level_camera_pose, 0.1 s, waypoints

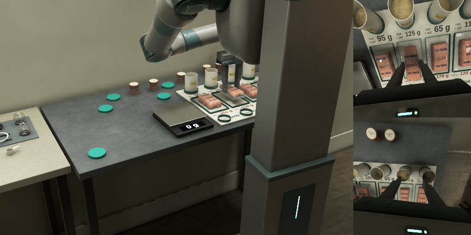R 368 625 1826, 0 100 0, 92 0 40, 75. L 220 702 1584, 0 100 0, 88 0 48, 49. Base. Camera 761, -1 47 88, 100 1 0
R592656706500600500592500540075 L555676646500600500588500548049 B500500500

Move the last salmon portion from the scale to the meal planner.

R592656706499600500592500540075 L555682646500600500587500549030
